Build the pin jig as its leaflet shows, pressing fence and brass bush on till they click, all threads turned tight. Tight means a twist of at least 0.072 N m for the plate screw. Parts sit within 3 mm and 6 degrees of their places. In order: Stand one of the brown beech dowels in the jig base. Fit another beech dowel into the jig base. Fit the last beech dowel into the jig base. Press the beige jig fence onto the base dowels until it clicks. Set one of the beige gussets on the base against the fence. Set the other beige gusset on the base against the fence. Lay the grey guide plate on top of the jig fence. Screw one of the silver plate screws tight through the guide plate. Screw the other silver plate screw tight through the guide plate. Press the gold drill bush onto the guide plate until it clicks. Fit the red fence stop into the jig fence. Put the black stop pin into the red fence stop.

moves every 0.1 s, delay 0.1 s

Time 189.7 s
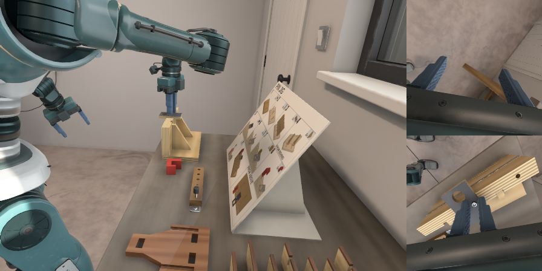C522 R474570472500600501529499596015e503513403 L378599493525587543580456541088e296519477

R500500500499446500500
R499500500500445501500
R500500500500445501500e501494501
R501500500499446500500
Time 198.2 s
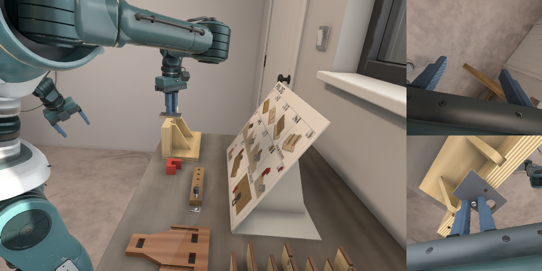C522 R474570472500600500455500411015e504507404 L378599493525587543580456541088e296519477

R500500500500446500500
R500500500500446500500
R500501499500446500500
R500500500499445500500e500494501
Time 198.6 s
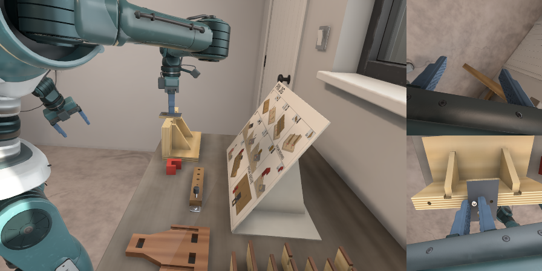C522 R473570472500600500524500403015e504506404 L378599493525587543580456541088e296519477

R501500500499445500500
R500499501500446501500
R500500500500446501500
R500500500500449500500
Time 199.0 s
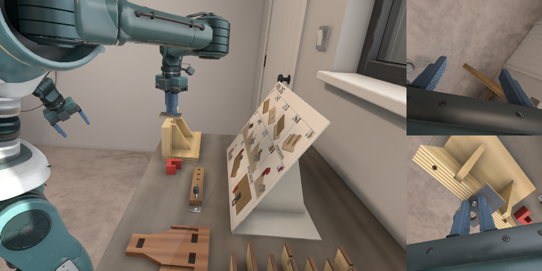C522 R474570472500600500592500461015e504505404 L378599493525587543580456541088e296519477

R500500500500468500500
hold
hold
hold
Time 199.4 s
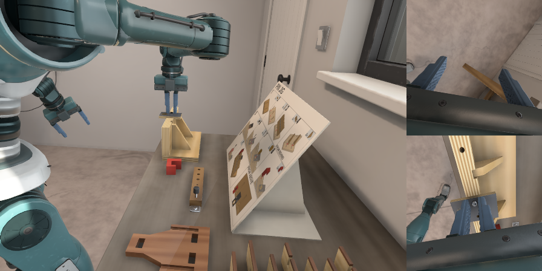C522 R473570472500600500600500499015e504505404 L378599493525587543580456541088e296519477

R500500500500500500485
hold
hold
hold
R500500500500513500500e499496502
